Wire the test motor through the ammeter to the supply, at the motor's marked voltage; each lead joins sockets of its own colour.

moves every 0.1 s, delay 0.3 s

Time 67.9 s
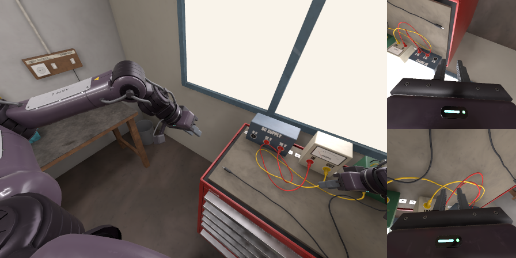C542 R609623320480591535402483491024e627538224 L503595353553582524423534553024e397548312

R442501518502483497500e485496541
R442502517502483497500e481496542
R442502517502483497500e477496543
R442503517502483497500
R443504517503483497500
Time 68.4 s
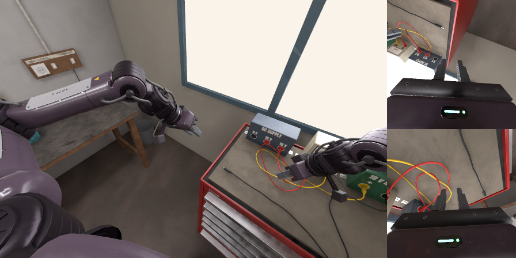C542 R577624330476592530410490457024e620535246 L503595353553582524423534553024e398549312

R446507516503483497500
R454508513503485498500e469502533
R468507509502489499500e476501523
R483504504502494499500e486503513
R494501500501498500500
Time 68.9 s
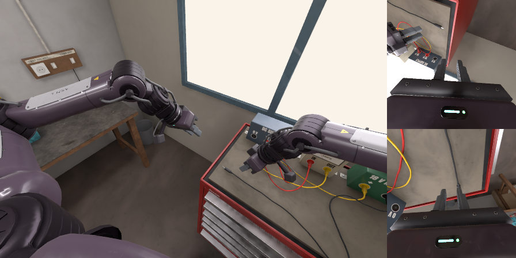C542 R545627340473593525429498430024e604535267 L503595353553582524423534553024e398548311

hold
hold
hold
hold
R501500499
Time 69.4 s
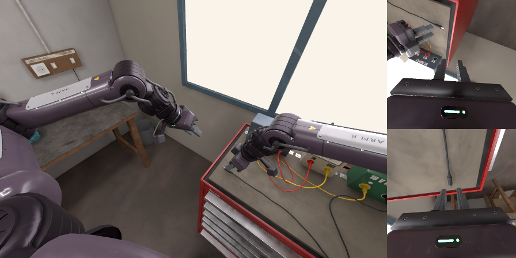C542 R538629342472593524434500424024e601536270 L504595353553581524423534553024e398548312

R502500499
R503500499
R502499499
hold
hold
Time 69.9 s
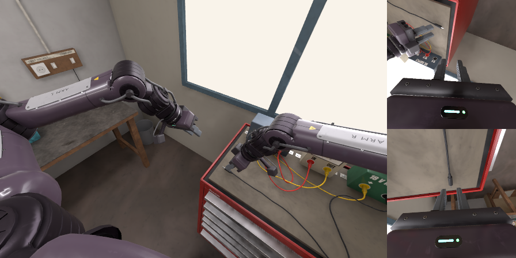C542 R539629342472593524434500425024e601536270 L503595353553581524423534553024e398548311

R500507499
R500515499
R500520499
R500521499
R500517498
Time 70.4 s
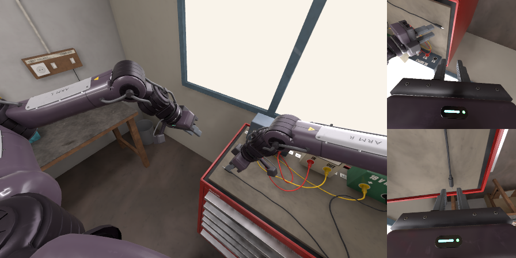C542 R539633342472593524434500424024e601538270 L503595353553581524423534553024e398548312

R501511498
hold
R500500498
hold
hold
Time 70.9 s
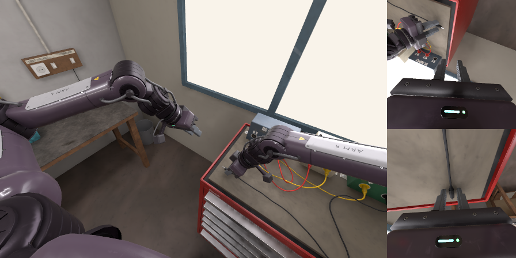C542 R539641342472593524434500425024e600543272 L503595353553581524423534553024e398548311

R500499499500500500476
hold
hold
hold
hold
hold
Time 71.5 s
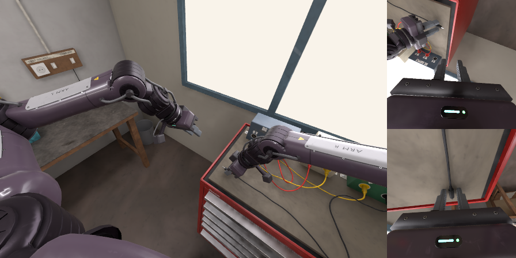C542 R539641342472593524434500425019e600543272 L503595353553581524423534553024e398548311

R501498499
R502490500500505501500
R504480502499511501500
R508474506497517502500e501490498
R511473510497521504500e501492498
R514479514497524505500e502498498
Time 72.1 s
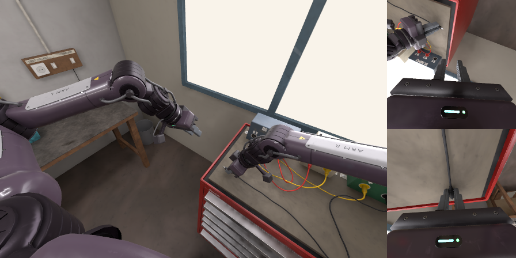C542 R539638343472593526430499428011e601541271 L503595353553581524423534553024e398548311

R517488517497525505500e499502501
R518494519498525505500
R518496520499525506500
R519498519499525506500
R519499519500525506500
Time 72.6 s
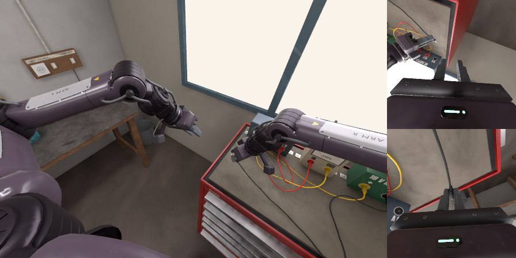C542 R546627351477592531407489465011e602540270 L503595353553581524423534553024e398548312

R518501519501525505500
R518503519501524505500
R518504519501524506500e493509506
R519505519502525506500
R521506521503525505500
